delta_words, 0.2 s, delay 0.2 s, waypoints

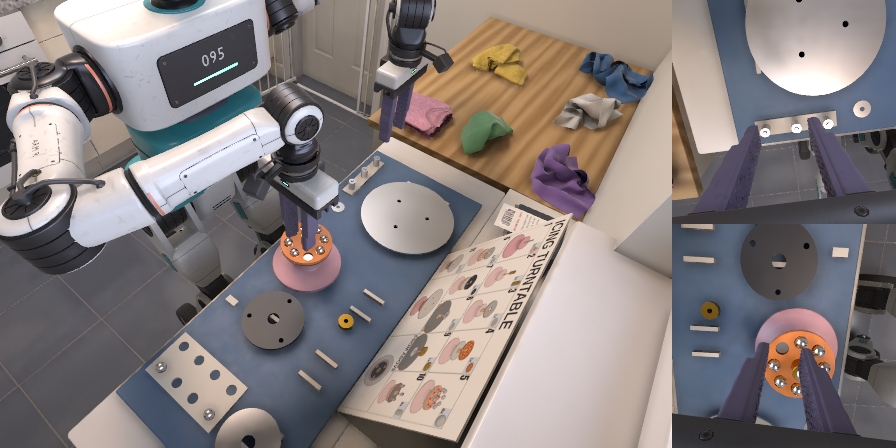R -41 569 423, 0 100 0, -74 0 68, 32. L 148 561 722, 0 100 0, -61 0 -80, 50. Base. Camera 746, 3 78 62, 100 -4 0

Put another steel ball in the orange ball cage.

R left 79 down 25 near 60 cw 13 L up 1 near 1 tipaway 0 B500500500
